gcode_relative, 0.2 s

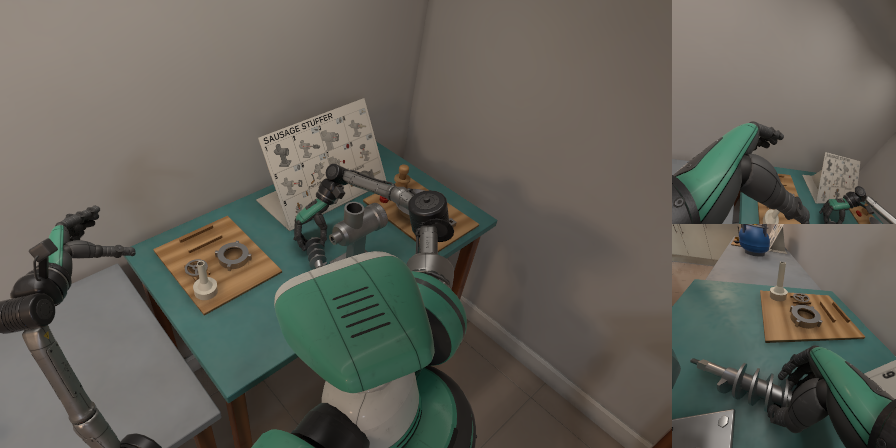R 517 -439 31, -34 24 -91, 71 70 -8, 32, tips 15 18 124, 21 71 126, 4 58 126, -13 56 122, -28 91 109. L 599 85 430, -9 -93 -34, -97 16 -18, 96, tips 15 12 123, 21 -106 124, 4 -106 125, -13 -107 122, -28 -104 102. Base. Camera -92 430 1070, 39 -64 -67, -83 -55 4

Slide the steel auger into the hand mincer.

T1 G91 G1 X0.0 Y0.0 Z0.0 A0.0 B0.0 C0.0 S26.0
T1 M100 (thumb) 0.1 5.0 -0.5
T1 M100 (index) 0.0 -2.8 0.0
T1 M100 (middle) -0.1 -1.1 0.3
T1 M100 (ring) 0.5 0.8 -0.9
